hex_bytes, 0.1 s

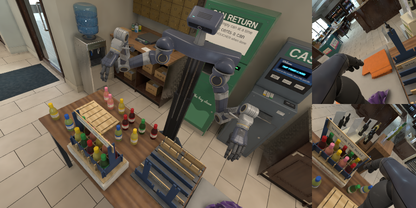R -191 535 789, 0 100 0, -49 0 -87, 96, tips 15 -12 123, 24 105 124, 6 106 125, -10 40 66, -21 39 59. L 491 666 426, -11 97 -21, 45 24 86, 96, tips 15 12 123, 21 -106 124, 4 -106 125, -13 -107 122, -28 -104 102. Base. Camera 1013, 11 67 73, 99 -15 0

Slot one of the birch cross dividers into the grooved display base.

8027F87FD8008008000008008008008008008008008008008008008008008008007FE8067FC800800800000800800800800800800800800800800800800800800800800800800
